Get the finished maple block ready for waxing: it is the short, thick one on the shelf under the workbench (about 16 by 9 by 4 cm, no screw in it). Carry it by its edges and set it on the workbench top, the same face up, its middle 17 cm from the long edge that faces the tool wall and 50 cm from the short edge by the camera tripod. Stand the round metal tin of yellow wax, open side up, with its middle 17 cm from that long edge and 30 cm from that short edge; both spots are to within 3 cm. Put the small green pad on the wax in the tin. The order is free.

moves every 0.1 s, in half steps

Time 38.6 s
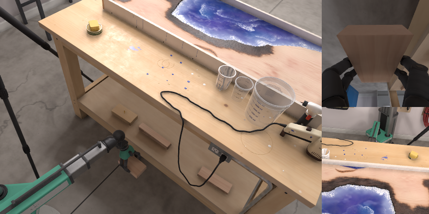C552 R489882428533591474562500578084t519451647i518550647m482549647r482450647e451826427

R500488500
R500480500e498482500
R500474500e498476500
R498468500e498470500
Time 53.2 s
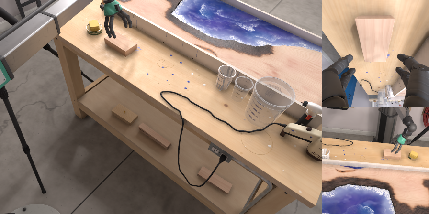C552 R467712536533591474562500578103t519440647i518559647m482559647r482440647e436656530

hold
hold
hold
hold
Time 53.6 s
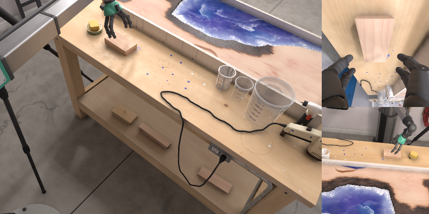C552 R467712537533591474562500578103t519440647i518559647m482559647r482440647e436657530

hold
hold
hold
hold
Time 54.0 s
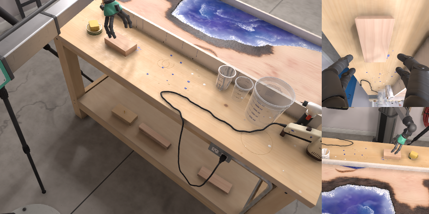C552 R467712537533591474562500578103t519440647i518559647m482559647r482440647e436657530

done
